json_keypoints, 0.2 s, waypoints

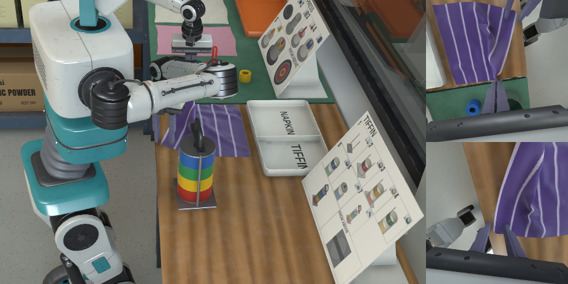R 306 81 16, 3 -3 -100, 78 -63 5, 37. L 454 245 110, 0 0 -100, -95 32 0, 2. Base. Camera -258 -1398 1222, 36 71 -61, 91 -40 7
{"right": {"points": [302.3, 84.9, 135.7, 284.2, 99.2, 14.5, 328.4, 63.2, 17.1]}, "left": {"points": [454.5, 245.2, 229.8, 444.2, 248.7, 109.8, 464.8, 241.7, 109.8]}, "base": [0.0, 0.0, 0.000]}

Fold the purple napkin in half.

{"right": {"points": [302.9, 83.6, 130.3, 289.7, 94.6, 9.4, 324.6, 66.3, 11.4]}, "left": {"points": [454.2, 245.4, 229.6, 444.6, 248.5, 109.6, 463.6, 242.2, 109.6]}, "base": [-0.7, 0.0, 0.000]}
